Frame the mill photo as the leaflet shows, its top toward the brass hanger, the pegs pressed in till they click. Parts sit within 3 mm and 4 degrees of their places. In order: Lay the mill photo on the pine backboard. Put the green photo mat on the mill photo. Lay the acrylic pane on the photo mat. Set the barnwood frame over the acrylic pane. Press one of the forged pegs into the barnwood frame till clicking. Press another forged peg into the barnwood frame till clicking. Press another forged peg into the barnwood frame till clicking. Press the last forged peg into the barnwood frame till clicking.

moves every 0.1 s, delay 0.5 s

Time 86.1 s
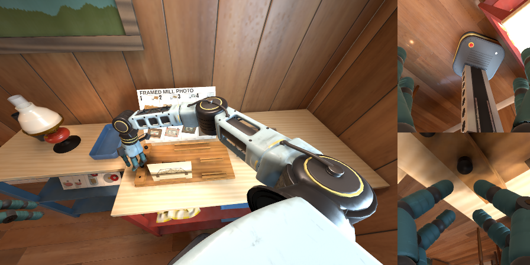C546 R429633326486597480582500443019t519482631i519518631m481518631r481482631e512565327 L395589257500600500557500582112t519566631i519434631m481434631r481566631e385547182 E464546

hold
R502506500t500501500i500498500m500498500r500501500
R502513500t500506498i500490497m500489496r500510497
R502517500499500500500t500503499i500495498m500494498r500505498
R502517500t500508497i500488495m500487495r500512495
R502514500t500498502i500504502m500505502r500496502e496506496
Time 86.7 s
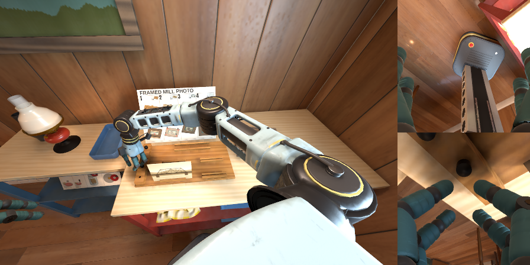C546 R430633327486597480582500443019t519482631i519518631m481518631r481482631e513565327 L395589257500600500557500582112t519566631i519434631m481434631r481566631e385547182 E464546

R502512500r500494503e496503497
Rt500495502i500508503
Rt500496501i500507503
Ri500506502
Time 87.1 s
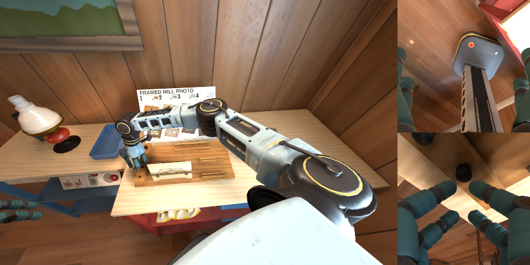C546 R430637327486597480582500443010t519486630i519512629m481511629r481488629e512567327 L395589257500600500557500582112t519566631i519434631m481434631r481566631e385547182 E464546

Ri500503501
Ri500503501
hold
Ri500501500m500495500r500505500
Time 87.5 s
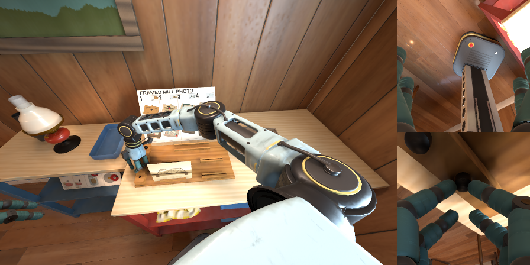C546 R430640328486597480582500443013t519484631i519513629m481515631r481485631e511568326 L395589257500600500557500582112t519566631i519434631m481434631r481566631e385547182 E464546

Rt500499500
Rm500495500r500505500
Rm500495500r500505500
Rm500495500r500505500
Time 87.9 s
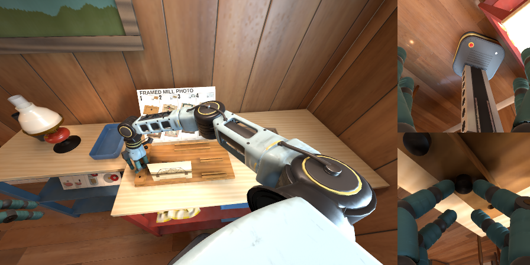C546 R430641328486597480582500443017t519484631i519517631m481516631r481484631e511568326 L395589257500600500557500582112t519566631i519434631m481434631r481566631e385547182 E464546

Rm500495500r500505500
Rm500497500r500503500
Rt500504499i500493498m500494497r500507497
Rt500509497i500486495m500487493r500513493
Rt500512496i500481493m500483490r500518490
